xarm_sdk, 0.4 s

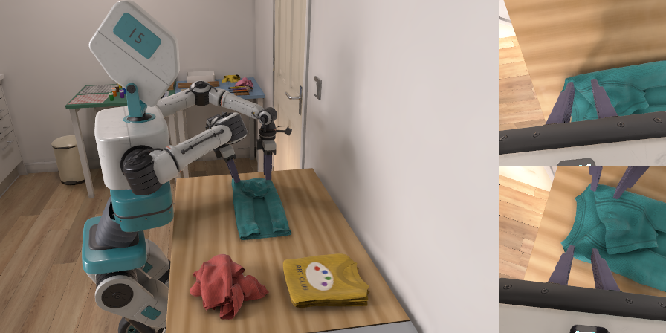R 428 167 44, 28 4 -96, -1 -100 -5, 35. L 562 138 44, 0 0 -100, -20 -98 0, 35. Base. Camera 21 -1259 795, 28 86 -43, 95 -32 -2
right.set_servo_cartesian([428.2, 167.2, 43.9, -177.0, -16.2, -1.7])
right.set_gripper_position(234)
left.set_servo_cartesian([561.7, 137.8, 44.3, 180.0, 0.1, -11.4])
left.set_gripper_position(234)
base.move(0.0, 0.0, 0.0)

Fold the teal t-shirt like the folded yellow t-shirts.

right.set_servo_cartesian([430.5, 166.7, 31.6, -177.3, -15.8, -1.6])
right.set_gripper_position(280)
left.set_servo_cartesian([560.6, 140.0, 30.2, 180.0, 0.1, -12.0])
left.set_gripper_position(280)
